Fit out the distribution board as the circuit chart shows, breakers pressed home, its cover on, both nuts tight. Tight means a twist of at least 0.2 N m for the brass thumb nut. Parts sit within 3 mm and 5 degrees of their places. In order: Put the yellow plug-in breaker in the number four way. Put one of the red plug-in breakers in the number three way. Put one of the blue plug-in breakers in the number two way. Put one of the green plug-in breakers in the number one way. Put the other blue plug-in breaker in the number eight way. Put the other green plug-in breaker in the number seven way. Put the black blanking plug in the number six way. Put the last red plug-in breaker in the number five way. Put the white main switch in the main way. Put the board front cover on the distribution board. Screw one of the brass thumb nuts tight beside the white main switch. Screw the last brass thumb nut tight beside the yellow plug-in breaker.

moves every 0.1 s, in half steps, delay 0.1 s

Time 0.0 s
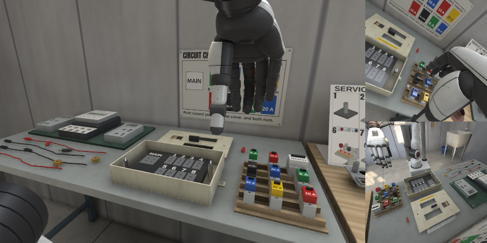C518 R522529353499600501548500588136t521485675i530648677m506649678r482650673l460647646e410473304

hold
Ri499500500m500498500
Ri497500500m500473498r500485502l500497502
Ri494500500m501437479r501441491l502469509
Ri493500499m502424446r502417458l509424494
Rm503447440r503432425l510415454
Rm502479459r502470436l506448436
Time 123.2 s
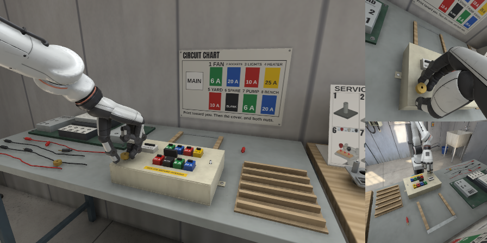C518 R453572394500600502571499570030t521541677i536596681m508587678r486561580l469559572e398472276

R493504461t501498500i496495496r500498505l500499506
R481502471i497489496r500497509l500499503
R472502484i498485497l501498504
R464502497i499482497r499501505l502498504
R460500511i502481497r500500503l501499504
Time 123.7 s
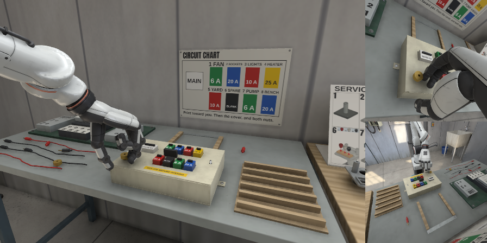C518 R452573386501600501572499569044t521536677i530607678m508596678r486557590l469556579e395474268

R460500525i504484497
R470502530i503497500m501500500l500500502
R477502525i502504502r500499501
R476502531i501508503m502507503
R482506534i501508503m502511505
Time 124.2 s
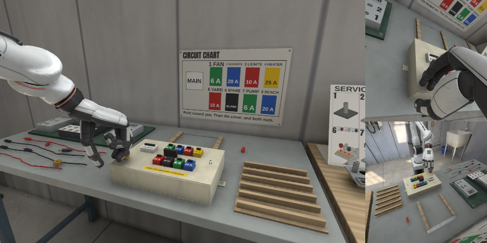C518 R444573390501600501573499569030t521537677i533588675m508588674r486557593l470555584e399474269

R494508533m502513505
R504508529m502515506
R518506518m501515505
R527504508m500509502
R529498496m499503500
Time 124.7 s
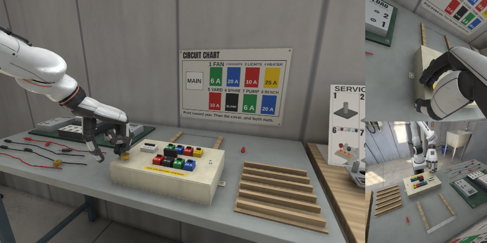C518 R442573398501600500571500570040t521537677i534596678m510601680r486557594l470555584e401472277

R528500485m499499500
R527500479m499496499
R525500475m499494498
R522500473m499492498
R522500473m499491498
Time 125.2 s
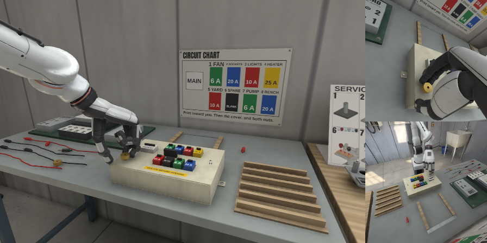C518 R450573395500600501571500570043t521537677i534597678m510604680r486557594l470555584e399472276

R518500468m499493498
R511502465i498491498m500497499
R496502469i497487498m501500500
R481502473i498485497m500501500
R470500484i499482496m500501500
